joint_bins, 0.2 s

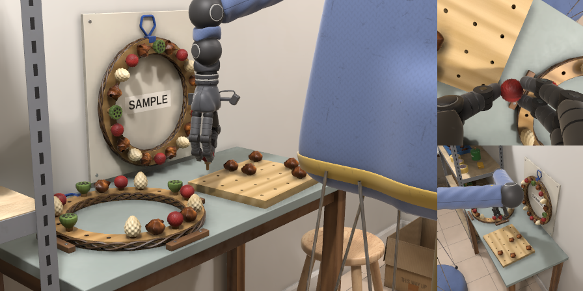R joints 99 35 -111 117 -72 0 56, 649 -136 126, -2 1 -100, -41 91 2, 24, tips 0 -24 176, 15 24 178, -15 22 178. Torso joints 733. Base. Camera -429 1027 546, 65 -72 -25, -74 -67 0

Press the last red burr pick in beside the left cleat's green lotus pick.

125 108 132 122 128 130 143 16 128 128 128 128 128 128 128 128 128 129 128 128 128
